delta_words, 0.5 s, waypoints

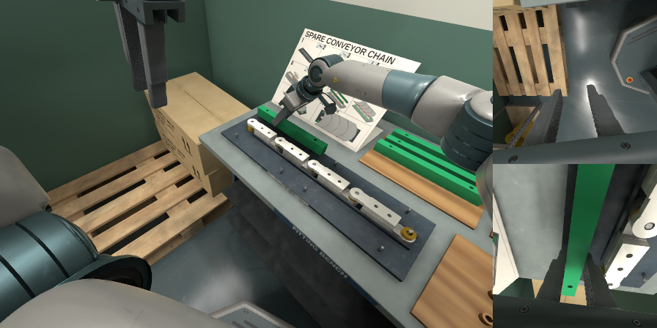R 119 460 631, -33 87 38, -76 0 -65, 25. L -153 167 309, -21 98 5, 68 19 -71, 40. Base. Head 26 48. Camera 512, 0 74 67, 100 0 0

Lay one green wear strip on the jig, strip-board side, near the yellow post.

R right 1 down 14 tipaway 0 close 25 B500500500
